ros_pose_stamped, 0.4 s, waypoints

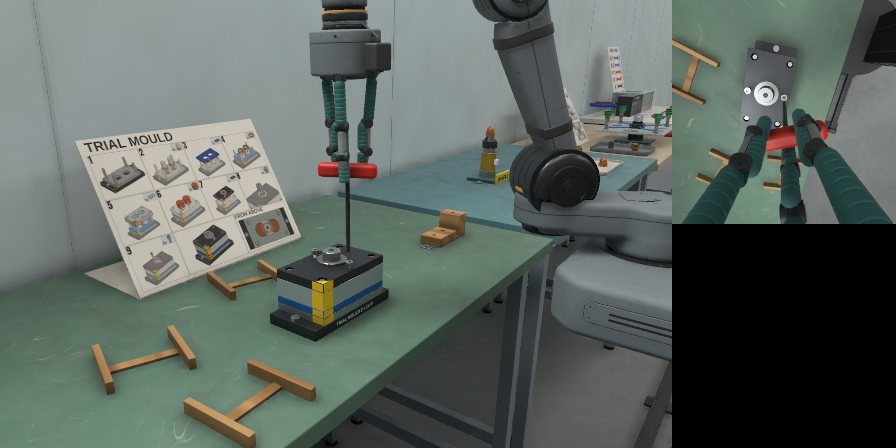R 434 285 243, -1 -2 -100, -58 -82 2, 29. Base. Camera -65 922 411, 60 -74 -30, -77 -63 -1
pose: {position: {x: 0.4342, y: 0.2847, z: 0.2432}, orientation: {x: 0.953, y: -0.303, z: -0.001, w: 0.012}}
gripper: {position: 0.0294}
base: {forward: 0.0000, left: 0.0000, turn_left: 0.000}

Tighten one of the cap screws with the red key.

pose: {position: {x: 0.4347, y: 0.2816, z: 0.2340}, orientation: {x: 0.956, y: -0.294, z: -0.001, w: 0.011}}
gripper: {position: 0.0203}
